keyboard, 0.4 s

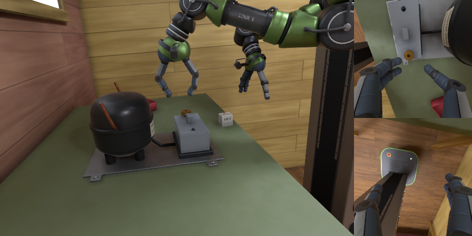R 291 244 963, 0 100 0, -37 0 93, 126, tips 0 -75 146, 12 74 147, -12 74 147. L -5 158 702, 5 100 0, -100 5 8, 46, tips 0 32 145, 12 -31 147, -12 -31 147. Base. Camera 1154, -2 32 95, 100 8 0

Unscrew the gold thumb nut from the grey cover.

R> d2 L> d3 r1 x1 B -2 0 0.0
